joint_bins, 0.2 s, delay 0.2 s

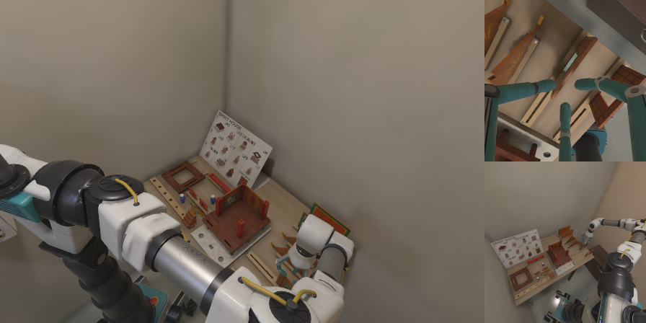R joints 71 115 -102 98 -86 59 7, 190 -643 164, 0 0 -100, -90 44 0, 31, tips 0 -22 199, 19 11 199, -19 11 199. Torso joints 509. Base. Camera -206 -522 1037, 70 16 -69, 29 -96 7

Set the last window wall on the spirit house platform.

127 128 128 128 128 127 129 45 128 128 128 128 128 128 128 128 128 128 128 128 128
